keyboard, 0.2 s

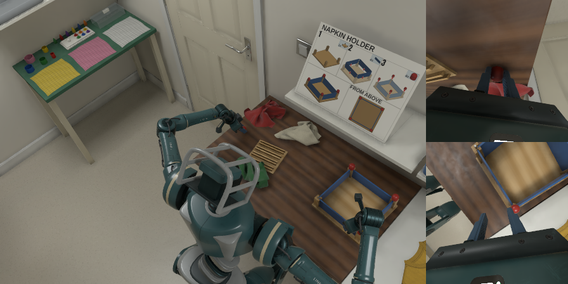R 332 1437 665, -11 94 32, 95 0 32, 44. L -68 1591 1321, 44 89 15, -32 -1 95, 26. Base. Camera 2369, -11 78 61, 99 14 0

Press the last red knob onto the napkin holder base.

L> r14 s1 x26
